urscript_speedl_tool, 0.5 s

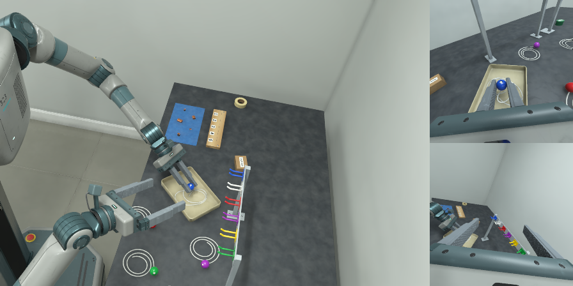R -19 899 644, 75 21 63, 66 -29 -69, 128. L 73 1284 966, 65 59 -48, -60 0 -80, 28. Camera 1345, 9 72 68, 99 -13 0

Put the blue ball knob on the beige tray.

speedl(in_tool([0.000, 0.000, 0.000, 0.00, 0.00, 0.00]), a=5) # right
rq_move(0) # right
speedl(in_tool([-0.031, 0.001, 0.021, -0.01, -0.01, -0.01]), a=5) # left
rq_move(255) # left
